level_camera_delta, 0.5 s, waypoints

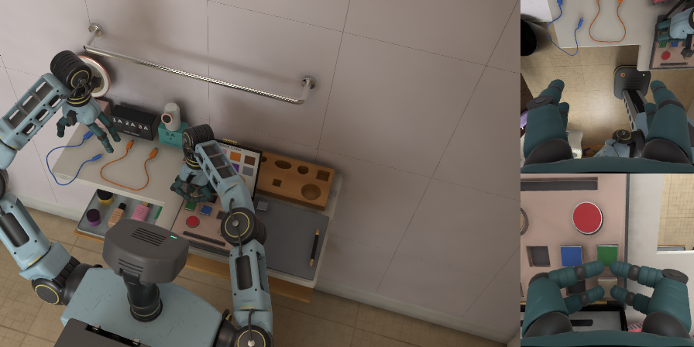R -108 1500 978, -7 97 -25, -96 0 29, 6, tips 19 -11 109, 19 11 108, -19 11 108, -19 -11 108. L -354 1204 962, 0 100 0, 95 0 -32, 112, tips 19 66 131, 19 -66 131, -19 -66 131, -19 66 131. Base. Camera 1525, 5 81 58, 100 -6 0

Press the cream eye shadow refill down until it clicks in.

R499519499500500500495t500502499i500497499m500498499r500502499 L500500499 B500500500
